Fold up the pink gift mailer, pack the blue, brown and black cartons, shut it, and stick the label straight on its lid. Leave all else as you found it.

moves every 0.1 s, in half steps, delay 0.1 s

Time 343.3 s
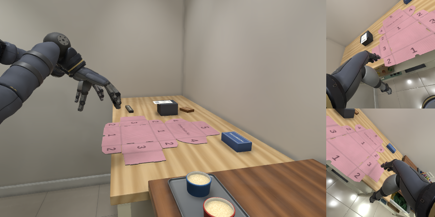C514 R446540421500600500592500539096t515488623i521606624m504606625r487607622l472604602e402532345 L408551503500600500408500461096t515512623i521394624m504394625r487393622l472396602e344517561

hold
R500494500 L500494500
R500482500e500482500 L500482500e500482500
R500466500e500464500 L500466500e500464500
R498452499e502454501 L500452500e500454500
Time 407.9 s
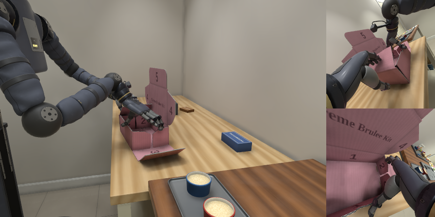C514 R479571450503600500597497476096t515464606i521630607m504630608r487631604l470624584e420540384 L458565498542575449449566555080t515501624i521405625m504406626r487405622l472404607e364520572

L525498470498536495500e563506481
L528498467503536499500i500501500e573496483
Ri501492506 L526498469506534500500m500499500e575492483
L517498481504522501500
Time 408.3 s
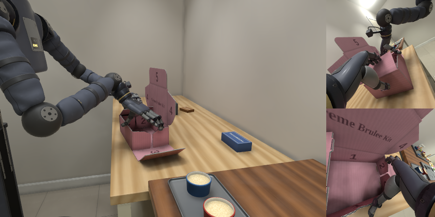C514 R479571450503600500597497476096t515464606i521630607m504630608r487631604l470624584e419540384 L463564491530573439467568566080t515501624i521405625m504406625r487405622l472404607e378520568

Ri501492506
hold
hold
hold
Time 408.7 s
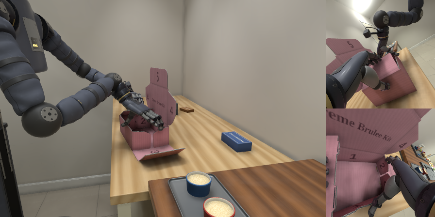C514 R479571450503600500597497476096t515464606i521631607m504630608r487631604l470624584e419540384 L463564490526574438471567568080t515501624i521406625m504405625r487405622l472404607e380519568

Ri500491506 Lm501500500
L505504498502500501500t500495500i500505500m500505500r500504499l500502501
L506506496504500501500
L505510498508500503500t500501500i500505500r500504500l500503501
Rm500500501 L503512499509500503500i500505500m500505500r500506500l500504502
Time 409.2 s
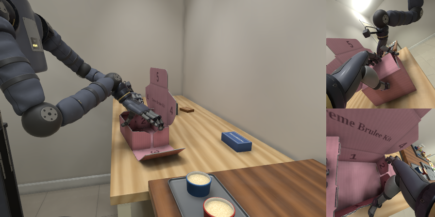C514 R479571450503600500597497476096t515464606i521631607m504630608r487631604l470624584e419540384 L464564490525575439471566569075t515499624i521410625m504408625r487409621l472406607e381519568

Ri500490505 L503514499511500506500i500505500m500505500
L503516499513500506500i500505500m500505500r500505500l500508501
L503518499515500507500i500505500m500505500r500505500
L504520501516500508500i500505500m500505500r500505500l500506500
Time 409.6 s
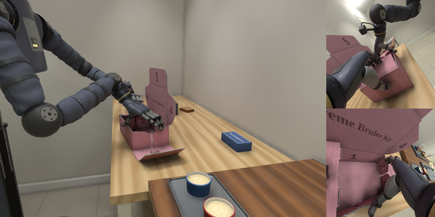C514 R479571450503600500597497476096t515464606i521630607m504630608r487631604l470624584e419540384 L464567489523581446469559575073t515501624i521415625m504412625r487415621l473413609e384516569

L504520501518500508500t500499500i500501500m501500500
L502520501518500508500t500492501i500503500m500501500
L503524499520500509500t500491501i499504500r500501500l500501500
Ri500491506 L503520497520500509500m500502500
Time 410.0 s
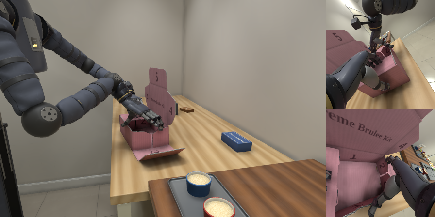C514 R479571450503600500597497476096t515464606i521630607m504630609r487631604l470624584e419540384 L463571490518588457466547582067t515497625i521416625m504414625r487419621l472417609e389511570

L503518499522502510500t500496500i500504500m500502500r500502500l500502500
L502520501524502510500t500497500i500504500m500502500
L502522501524502510500i500504500m500503500r500503500l500502500
L503520499522506510500t500497500i500505500m500503500r500503500l500503500
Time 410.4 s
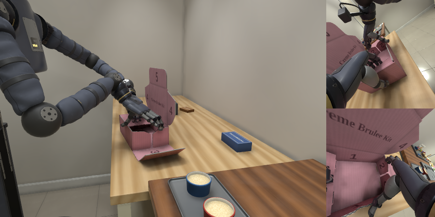C514 R479571450503600500597497476096t515464606i521630607m504630609r487631604l470624584e419540384 L463575490511595472464531588058t515491625i521419625m504416625r487421621l472419609e397503570

L502516501523508508500r500503500l500503500
L500514500523508508500t500497500i500504500m500502500r500503500l500503500
L499512502521508507500t500497499i500504499m500503499r500503500l500503500
L501512504519508506500t500496499i500505500m500504500r500503500l500503500
